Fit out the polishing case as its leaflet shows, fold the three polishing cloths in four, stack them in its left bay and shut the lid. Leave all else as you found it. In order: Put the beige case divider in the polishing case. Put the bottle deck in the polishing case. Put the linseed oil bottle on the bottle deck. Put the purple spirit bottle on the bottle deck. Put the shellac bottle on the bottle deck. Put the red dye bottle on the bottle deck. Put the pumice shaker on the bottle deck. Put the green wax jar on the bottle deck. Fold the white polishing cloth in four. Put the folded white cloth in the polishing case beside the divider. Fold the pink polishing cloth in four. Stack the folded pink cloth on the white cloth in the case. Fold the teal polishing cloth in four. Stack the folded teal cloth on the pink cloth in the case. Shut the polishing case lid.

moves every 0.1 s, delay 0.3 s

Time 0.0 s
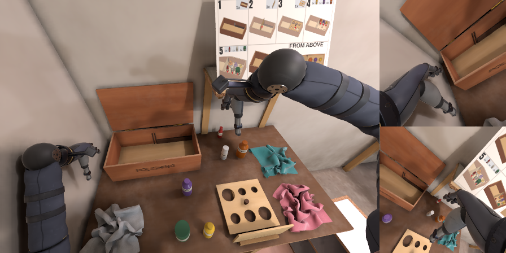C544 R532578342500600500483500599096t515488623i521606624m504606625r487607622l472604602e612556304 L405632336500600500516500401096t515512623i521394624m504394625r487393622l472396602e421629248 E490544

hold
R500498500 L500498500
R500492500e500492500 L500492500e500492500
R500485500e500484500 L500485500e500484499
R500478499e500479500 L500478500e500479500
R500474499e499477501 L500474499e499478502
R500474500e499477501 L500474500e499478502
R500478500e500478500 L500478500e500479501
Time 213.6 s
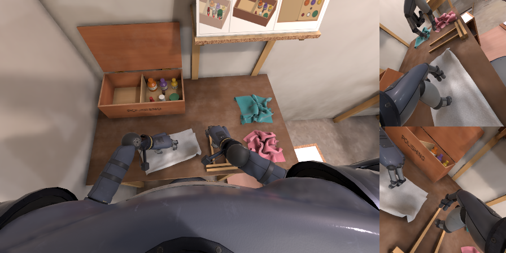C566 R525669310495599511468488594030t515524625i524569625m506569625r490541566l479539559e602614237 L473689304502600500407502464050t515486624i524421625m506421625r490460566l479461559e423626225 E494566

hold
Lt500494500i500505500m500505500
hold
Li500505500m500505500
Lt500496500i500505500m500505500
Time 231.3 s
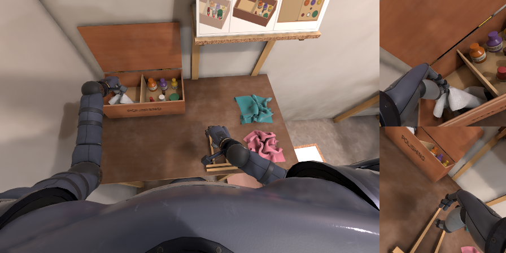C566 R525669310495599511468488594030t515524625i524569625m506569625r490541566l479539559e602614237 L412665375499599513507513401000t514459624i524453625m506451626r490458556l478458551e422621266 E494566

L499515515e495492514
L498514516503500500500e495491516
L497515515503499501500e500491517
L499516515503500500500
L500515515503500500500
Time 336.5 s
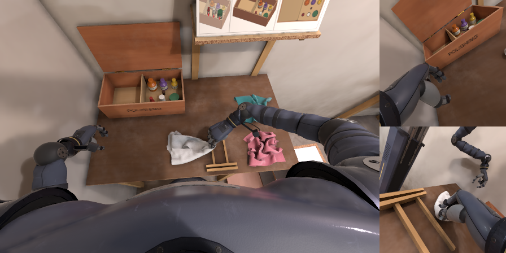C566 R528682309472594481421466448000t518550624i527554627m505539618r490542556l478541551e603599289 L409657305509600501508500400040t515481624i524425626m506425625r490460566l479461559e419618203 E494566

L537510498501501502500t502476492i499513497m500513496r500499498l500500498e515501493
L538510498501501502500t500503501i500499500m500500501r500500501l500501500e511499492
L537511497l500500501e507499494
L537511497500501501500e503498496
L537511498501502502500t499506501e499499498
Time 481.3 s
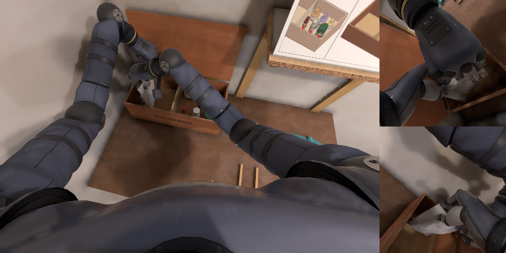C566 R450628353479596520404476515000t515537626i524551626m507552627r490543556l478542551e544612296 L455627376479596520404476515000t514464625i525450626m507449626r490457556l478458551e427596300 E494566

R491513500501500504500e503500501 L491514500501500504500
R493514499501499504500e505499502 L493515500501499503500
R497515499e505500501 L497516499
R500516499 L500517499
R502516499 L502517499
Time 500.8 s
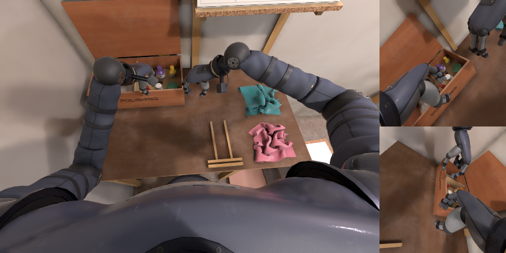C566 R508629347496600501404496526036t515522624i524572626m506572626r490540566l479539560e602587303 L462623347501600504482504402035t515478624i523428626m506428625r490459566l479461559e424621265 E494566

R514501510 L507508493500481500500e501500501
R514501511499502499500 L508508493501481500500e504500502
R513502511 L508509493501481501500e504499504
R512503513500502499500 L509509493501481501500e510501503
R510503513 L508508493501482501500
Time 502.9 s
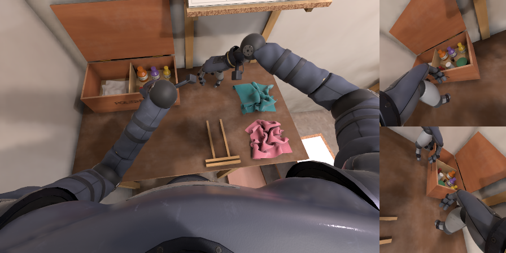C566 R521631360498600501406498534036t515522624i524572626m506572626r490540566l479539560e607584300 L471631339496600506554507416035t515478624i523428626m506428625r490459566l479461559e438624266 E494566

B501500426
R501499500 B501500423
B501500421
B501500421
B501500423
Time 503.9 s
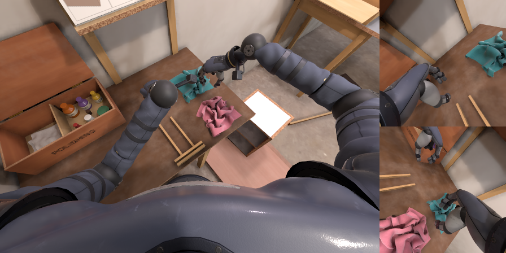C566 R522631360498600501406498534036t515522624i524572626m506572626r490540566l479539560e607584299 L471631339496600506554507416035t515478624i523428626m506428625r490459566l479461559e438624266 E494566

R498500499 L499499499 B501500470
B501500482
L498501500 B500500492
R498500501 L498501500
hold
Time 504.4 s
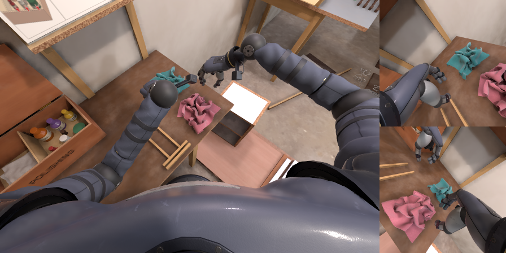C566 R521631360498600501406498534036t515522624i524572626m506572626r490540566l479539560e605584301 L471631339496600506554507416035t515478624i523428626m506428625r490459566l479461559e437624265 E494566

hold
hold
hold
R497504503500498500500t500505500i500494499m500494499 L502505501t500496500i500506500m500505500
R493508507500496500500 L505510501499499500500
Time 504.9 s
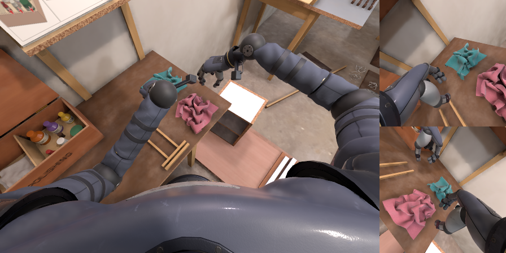C566 R521631360498600501406498534036t515522624i524572626m506572626r490540566l479539560e605584302 L470631339496600506554507416035t515478624i523428626m506428625r490459566l479461559e437624264 E494566

R489513512500493500500t500505500i500495500m500494500 L508516502499498499500t500496500i500506500m500505500
R488517516500492500500t500504500i500496500m500496500 L510521503499498499500t500497500i500506500m500505500
R486519517500491500500t500504500i500496500m500495500 L510523504498498499500t500497500i500506500m500505500
R486519517501491500500t500504500i500495500m500495500 L511523504498498499500t500497500i500506499m500505500
R486519516501491500500t499504500i500496500m500495500 L511523503499498499500t500497500i500506499m500505500
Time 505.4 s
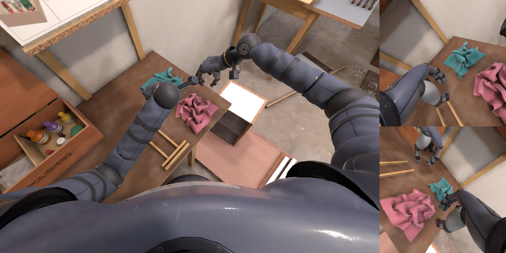C566 R518635364498600500404498527024t515527624i524566625m506566625r490540566l479539560e598587306 L473636340497600504556505417024t515474624i523435626m506434625r490459566l479461559e439625263 E494566

R487521514500491500500t499504500i500496500m500495500 L511523502499498499500t500496500i500504500m500505500
R487522512500491500500t500504500i500495500m500496500 L511522503499498499500t500496500m500504500
R487523510501491500500t500504500 L511522503500497499500t500496500
R488525506501492500500t500501500i500499500 L510523503t500496500e506500500
R490526502500493500500t500505499i499498499m500497499r500500499l500500499 L509524503500498500500t499496500e503499501
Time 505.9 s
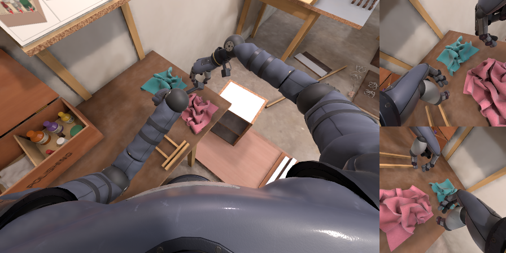C566 R511646372498600499401498510011t515533624i524559625m506558625r490540566l479539560e582590312 L479649341498600501559502419011t515469624i524443625m506442625r490459566l479461559e444625262 E494566

R492527500500495500500t500502500i500499500m500499500r500500501l499500500 L508524503t500499500i500501500m500501500e500498505
R493527499501496500500t500503499i500498500m500499499r500501500l500500499 L507523502500499500500t500495499i500503499m500503499r500500498l500500499e497498507
R496525498501497500500t501506498i500497499m500498499r500501498l500501498 L504521502t500499500i500501500m500501500r500501500l500500501e497499504
R498521497t500500501i500501500m500501500r499500500l501500500 L502518501t500499500i500499500m500499500l500500501e499500500
R499516497t500498501m500502501r500499501l500500501 L501514500500500499500
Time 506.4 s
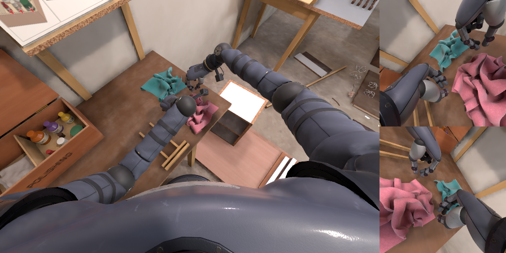C566 R505660374497600499400497497003t515538624i523556625m506555625r490540566l478539559e568594314 L484662343499600501562501421005t515464624i524444625m506444625r490459566l479461559e446625263 E494566

R499511497 L501510500
R500505499 L500505500
R500502499500500499500
R500502500
hold
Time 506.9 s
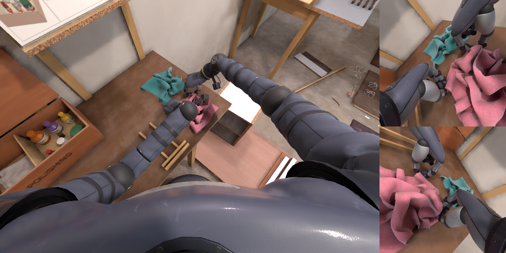C566 R504669374497600500400497495004t515538624i523556625m506556625r490540566l478539559e564596313 L485669344499600501562501422003t515463624i523445625m506444625r491460566l478461560e446625263 E494566

Li501499501
Li501498501
R501502500t500499501 Lm500499501
R502502502 L498502498
R504502503500501501500 L497502495
R506502505500503501500 L494502493i500498500
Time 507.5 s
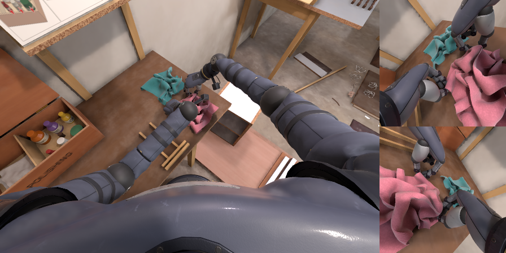C566 R504669374498600500400498495003t515538624i523556625m506556625r490540566l478539559e564596313 L485669344499600501562501422003t515463624i524445625m506444625r491460566l478461560e446625264 E494566

R508502507500503501500t499497500 L492502491
R508502508500503501500t499496501 L492502490
R508502508500503501500t499495501 L492502490
R508502509500503500500t498495501 L492502490
R509502509500503500500t498495501 L492502490m500500499
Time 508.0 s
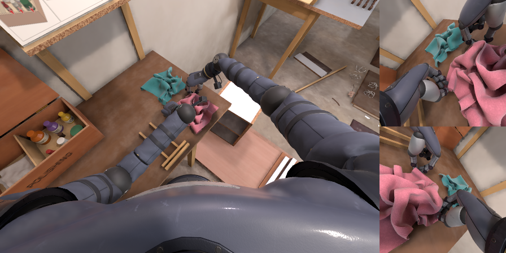C566 R506669376496600500400496499002t516540624i523556625m506556625r490540566l478539559e564595313 L482669340500600501562501422004t515463624i524443625m506444625r491460566l478461560e443626260 E494566

R508502508500504501500t498495501 L491502490
R508503507500503501500t498495501 L491502490i499500500
R508503507500503501500 L493502491t500498500i499501500m500501500l500500499
R506503506 L494502492t500494498i499503499m500503499r500499498l500500498
R505503505500502500500 L495502494t501491497i500504498m500504498r500500497l501500497
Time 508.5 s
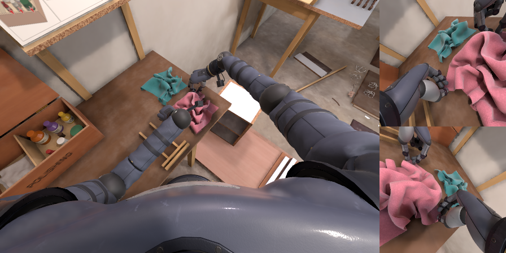C566 R510669380495600501400495504003t515538624i523556625m506556625r490540566l478539559e563594314 L478669335500600501562501422004t515463624i524443625m506444624r491460566l478461560e439627255 E494566

R504503504 L496502496i500504499m500504499
R504503502 Lr500500497l501499497
Rt498495501 Lr500500497
Ll500500498
Lt500499500i499500500m500501500r499500497l500500498
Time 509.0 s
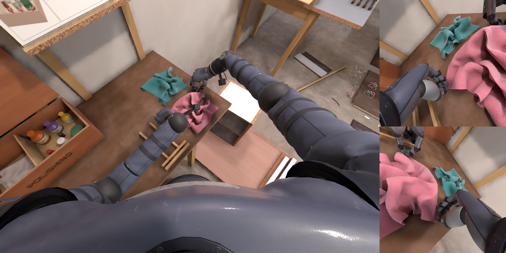C566 R512669382494600501400494507004t515538624i523556625m506556625r490540566l478539559e562593315 L476669333500600501562501422000t516456622i523447624m507447624r491460563l479461556e437627253 E494566

Lt500501500i500499500m499500500l500500498
Rt499495502 Lt500502501m500499500r500499499l500499499
Lt500502501i501498501r500498500
Lr500499501l500500501
Rt499494501 Lr500499502l500501502
Lr500500502
R502502501t500494501 L500501501t500501501m500499501r500500502l501500502
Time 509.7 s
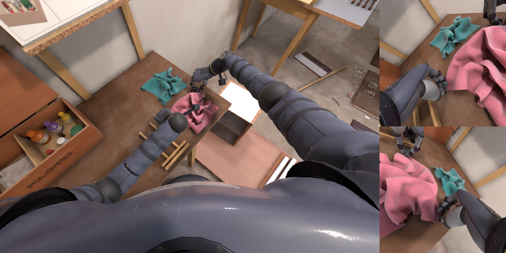C566 R512669382494600501400494507004t515538625i523556625m506556625r490540566l478539559e562593315 L476669333499600501562501422000t515459623i523447624m507447624r490459560l478460554e437627253 E494566

R502499500 L501497501
R501494498499500499500 L501492502r500501502
R500490497 L502489503m500501500l500501501
R500488497500500499500t500502499 L502489502t500503500i500498500m500498500r500501503l500501503
R500489497t500504499 L502489501e500498506
R499490497500500499500t500504499 L501489501t500502500r500500502
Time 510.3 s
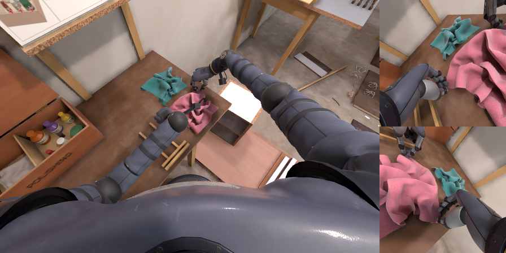C566 R512666381495600500400495507009t514532626i523556625m506556625r490540566l478539559e565593314 L476667333499600501562501422000t515460624i524445625m507446625r490460563l479460556e437627253 E494566

R499494498 L501494501l500500501
R500498499t500502500
L500500500
hold
Rt500496500i500504500m500504500 Lt500505500i500495500m500495500
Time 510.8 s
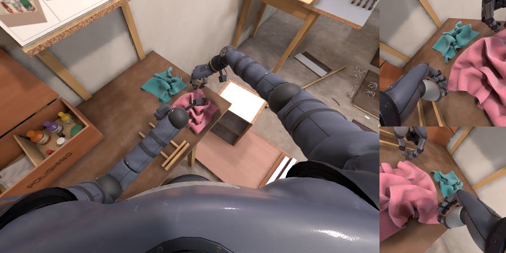C566 R512663380496600500400496507004t515537625i523556625m506556625r490540566l478539559e569593314 L477663333499600501562501422004t515463624i524444625m507444625r490460566l479461559e438627255 E494566

Rt500487500i500513500m500513500 Lt500513500i500487500m500487500
Rt500483500i500517500m500517500 Lt500517500i500483500m500483500
hold
hold
hold
hold
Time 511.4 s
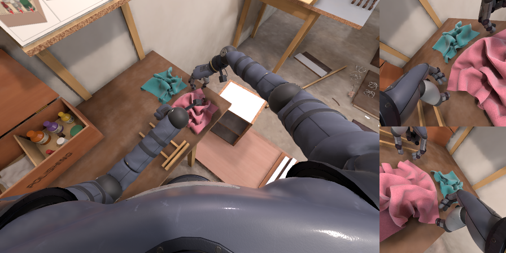C566 R512663380496600500400496507035t515522625i524572625m506572625r490540566l478539559e569593314 L477663333499600501562501422036t515478624i524427625m507427625r490460566l479461560e437627255 E494566

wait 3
R500500499500503500500 L501500501500498500500
R500501499500507500500 L501501503500496500500
R501503498500510499500e513502495 L502503505500495500500
R501503498500513499500 L502504506500494500500
R501504498500514500500 L502504507500492500500
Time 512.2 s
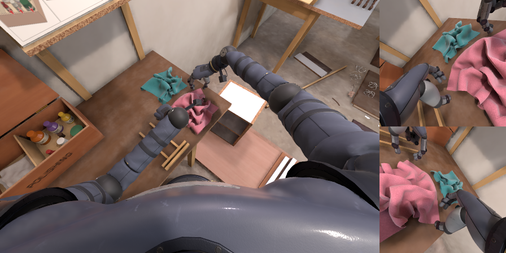C566 R512663380496600500401496510040t515520625i524574625m506574625r490540566l478539559e571594313 L477663334499600501564501423040t515481624i524426625m507426625r490460566l479461560e439627256 E494566

R500505498500514500500 L501505506500492500500
R500506498500512500500 L501508504500495500500
R501508498500510500500 L501512503500497501500
R501511499 L500511502
R500512499 L500508500
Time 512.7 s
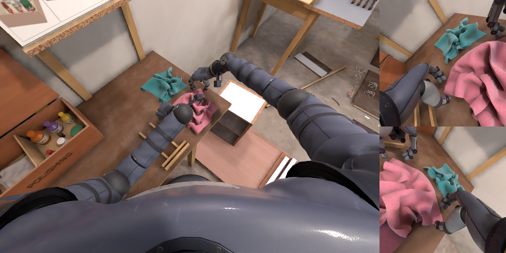C566 R512665379498600501406497533040t515520625i524574625m506574625r490540566l478539559e578596309 L478665337499600500573501431040t515481624i524426625m507426625r490460566l479461560e444626258 E494566

R499508500500500500500 L500505500
hold
hold
Rt501500500 L500502500500500500500
Rt501506500i500497500m500496500 Lt500496500i500503500m500504500
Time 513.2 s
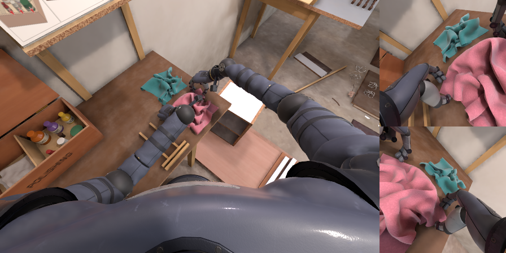C566 R512669379498600501408497540040t514519625i524574625m506574625r490540566l478539559e577598309 L478669338499600501574501433040t515481624i524426625m507426625r490460566l479461560e445626259 E494566

Ri500496500m500495500 Lt500495500i500504500
R500503500500500500500i500496500m500495500 Lm500504500
R500503500t500506499i500496500m500495500 Lt500495500i500504500m500504500
Rt500506499i500496500m500495500 Lt500495500i500504500m500504500
Ri500496500m500495500 Li500504500m500504500
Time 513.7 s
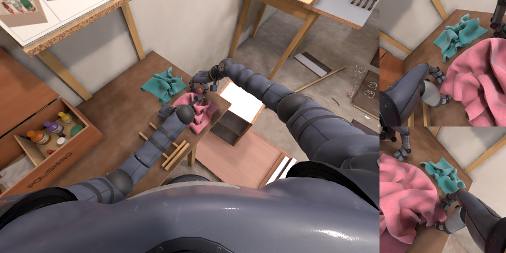C566 R512669379498600501408498540034t515522625i524571625m506570625r490540566l478539559e577598309 L478669338499600501574501433035t515479624i524428625m507429625r490460566l479461560e445626259 E494566

Ri500496500m500495500 Lt501494500i500504500m500504500
Rt500503500i500496500m500495500 Li500504500m500504500
Rt500503500i500496500m500495500 Lt500493499i500504500m500504500
Rt500504500i500496500m500495500 Lt500493499i500504500m500505500
Rt500504500i500496500m500495500 Li500504500m500505500
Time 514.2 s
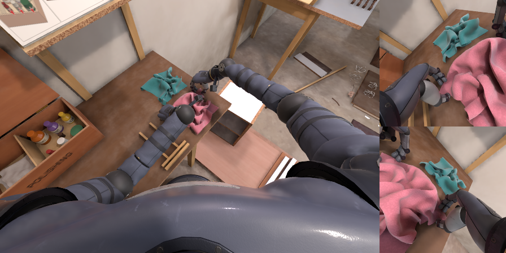C566 R512669379498600501408498540022t515527624i523565625m506563625r490540566l478539559e577598309 L479669338499600501574501433026t515476625i524434625m507435625r490460566l479461560e445626259 E494566

Rt500505500i500496500m500495500 Lt500495500i500504500m500505500
Rt500505500i500496500m500495500 Lt500496500i500504500m500505500
Rt500505500i500496500m500495500 Lt500496500i500505500m500505500
Rt500505500i500496500m500495500 Lt500495500i500505500m500505500
Rt500505500i500496500m500495500 Lt500495500i500505500m500505500
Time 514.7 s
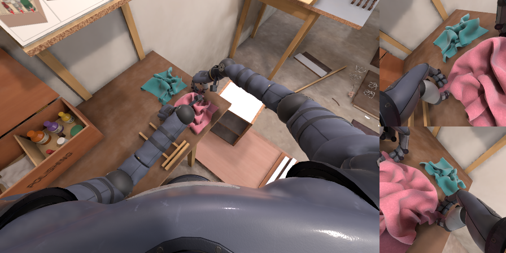C566 R512669379498600501408498540011t515531624i523559625m506555625r490540566l478539559e577598309 L478669338499600501574502433013t515469624i524440625m507443625r490460566l479461560e445626258 E494566

Rt500506500i500495500m500495500 Lt500495500i500505500m500505500
Rt500506500i500495500 Lt500494500i500505500m500505500
Rt501508499i500495499 Lt500494499i500505499m500504500
Rt501505499 Lt500492500i500505499
Rt501511497i499496499m499495498r500500499 Lm499502499
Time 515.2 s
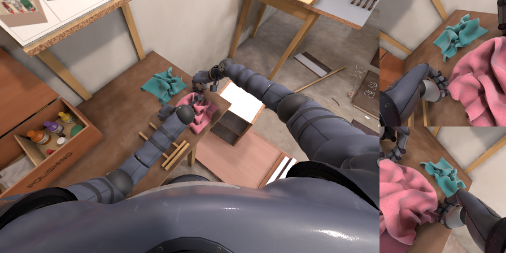C566 R512669379498600501408497540001t514535625i524553626m507549626r490540566l478539559e577598309 L478669338499600501574502433001t515464625i524447626m507450625r490460566l479461560e445626259 E494566

Rt501515495i498494498m499493496r500500497l501500497 Lt501491497i499503499m499504498
Rt501516495 Lt501486495i497506498m499507497r500500497l501500497
Rr500500497 Lt501484494i497507497m499508496
Rr500500497l501500498 Lr500500497
Rr500500497l501500498 Lr500500497l501500497
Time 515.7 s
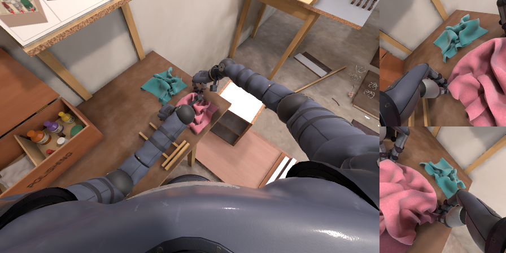C566 R512669379498600501408497540000t515535626i524550626m507549626r490540564l479539558e577598309 L478669338499600501574502433000t515463626i525450625m506451626r490460565l479461559e445626259 E494566

Rr500500497l500500498
Rr500500497l500500498 Lr500500497l500500498
Rl500500498 Lr499500497l500500498
Rr500501498l500501498
R501501499500501500500 L500500499r500499498l500499498
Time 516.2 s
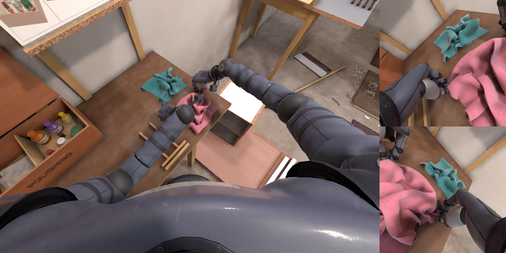C566 R512669379498600501408497540000t515535626i524550626m507549626r490540560l479539554e577598309 L478669338499600501574502433000t514462625i524450625m506452626r491460561l480461555e445626259 E494566

R501498499500503500500l500501499 L500497499500502500500
R502494499499504500500r499501499l500501499 L500492499500504500500
R502490499500505500500 L500488498500504500500r499499499l500499499
R501487498500505500500r500501499l500501499 L500485497500504500500
R502487497500506500500r500501499e514493500 L500486497500504500500r499499499l500499499
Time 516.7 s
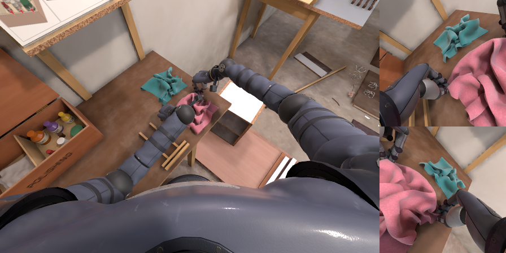C566 R512668379498600501410498543000t514535626i524550626m507549626r491540558l479540552e579597308 L478668337499600501573502431000t515461625i524450625m506452626r491459557l479460552e444626258 E494566

R503486497500506501500r500502499 L499486497500504501500r500498499
R504485496500506501500 L499486498501504501500
R504484495500505501500 L500486498501504500500e492499502
R504484494501505501500 L499486497500504500500
R504485494501505501500 L498486498500504501500
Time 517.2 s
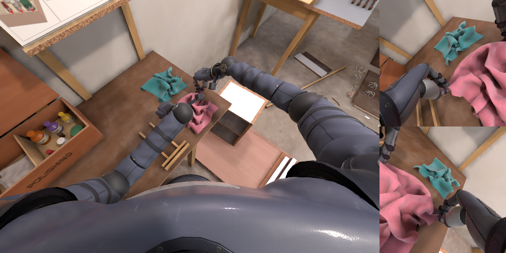C566 R514661377497600501415497552000t515536625i524549625m507549626r490542556l478542551e586595307 L478660336498600501567502426000t514461625i524450625m506452626r490458556l478459551e442626257 E494566

R504486494500504501500 L499487498501504501500
R504487495500504501500 L499488498501503501500
R504489495 L498490498501503501500
R502492496500502500500 L499492499
R502494498500502500500 L499494499500501500500
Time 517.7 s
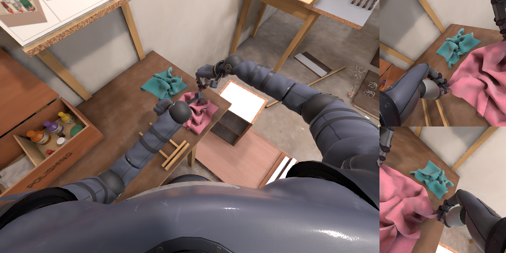C566 R516653375496600502420495559000t515536625i524549625m507549626r490543556l478542551e594593304 L478653335497600503562504421000t514461625i524450625m506452626r490457556l478459551e439626258 E494566

L500497500500501500500
hold
R500500499
hold
hold
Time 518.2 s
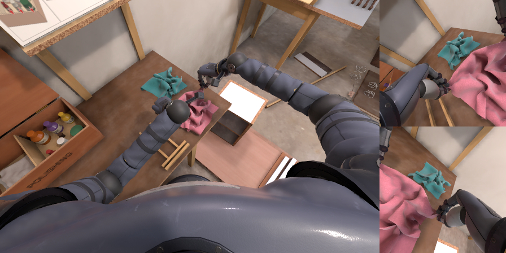C566 R517650373495600503422494562000t515536625i524549625m507549626r490543556l478542551e596592303 L477650334497600504559505420000t515461625i524450625m506452626r490457556l478459551e438626258 E494566

hold
hold
R501496498501501501500 L499496499501501500500
R503491496501503501500 L498490499501503501500
R505486492501505501500 L497484498502505501500
R506483490502506502500 L497481498502507501500
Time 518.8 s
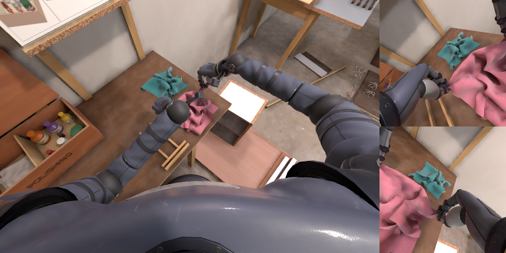C566 R517649373495600503422494562000t515536625i524549625m507549626r490543556l478542551e596592303 L477649334497600504559505419000t515461625i524450625m506452626r490457556l478459551e437626258 E494566

R506481489502506502500 L496480498502507501500
R506481490502507502500 L496481498502507501500e488497505
R506482489501507502500 L495482499502507501500
R506482488501507502500 L495482499502507502500
R505483488502507501500 L495483499502507501500
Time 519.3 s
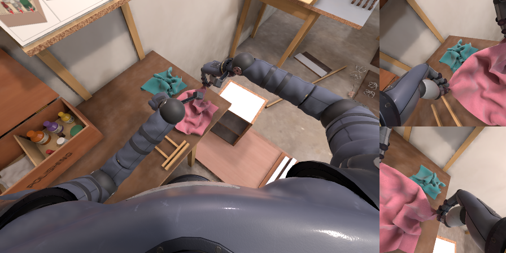C566 R520640368492599507430489570000t515536625i524549625m507549626r490543556l478542551e603591298 L475640334496600509549510413000t515461625i524450625m506452626r490457556l478459551e432625260 E494566

R505484488502507501500 L495484499502507501500
R503485487501507502500 L495485500502507501500i498505498
R503485488501508501500 L495486501502507501500
R502486488502508501500 L494487501502507500500
R502487487502507501500 L494487500502508500500t500495499i499500500m500498500r500500501l500500501
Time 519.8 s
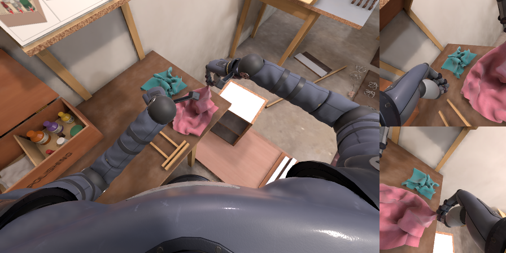C566 R523631362490599511440485578000t515536625i524549625m507549626r490543556l478542551e609590293 L473631334495599513537514408000t515458624i524452625m506453625r490457556l478459551e427623261 E494566

R501488486501507501500 L494487499502508501500r500501503l501501503
R500488486501507501500 L494488499502507501500m500499499r500502505l501501504
R500488486502507501500 L493489499502507500500t500498499i500501499m500500499r500502505l501501504e484494501
R499488485502508501500 L492488499502507500500t500498499r500501504l500501503
R498488485502508501500e499502499 L492488499502507500500t500497499i500502499l500501502
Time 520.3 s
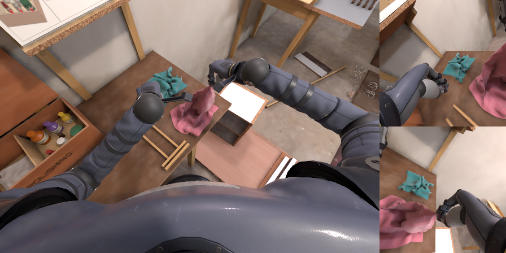C566 R524624355490598516452481586000t515536625i524549625m507549626r490543556l478542551e611591289 L470624334495598517524518404000t515457625i523449626m506450625r490458559l479460554e420621262 E494566

R497488484501507500500e497503500 L492489499502507500500t500496498i499503499m500502499l500500501
R497489484501507500500e495506500 L492489499502508500500r500500499l500500499
R496490483501507501500e493508500 L492490498502508500500m500501499
R496491485501507500500e494507502 L493490498502506500500m500501500r500499498
R496492488501506500500e492506503 L494492498501505500500t501496499l501499499
